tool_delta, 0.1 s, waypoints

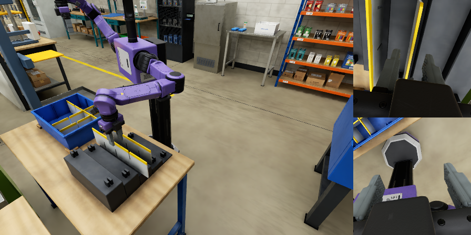R -669 218 1276, 0 100 0, -57 0 82, 94. L -278 571 640, 0 100 0, -60 0 -80, 36. Base. Camera 763, 0 57 82, 100 1 0

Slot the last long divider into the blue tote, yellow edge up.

R500500500 L500500532 B500500500
